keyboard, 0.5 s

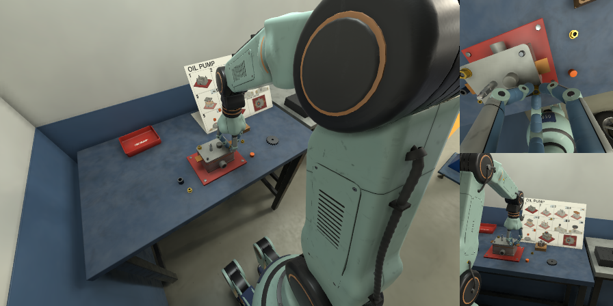R 4 461 435, -1 100 0, 97 1 -26, 11, tips 0 -13 147, 12 7 146, -12 7 147. Camera 554, 0 76 65, 100 0 0

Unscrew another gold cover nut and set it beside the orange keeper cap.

> d1 r1 i1 q60 thumb 0 22 -16 index -25 -13 -18 middle 25 -15 -20
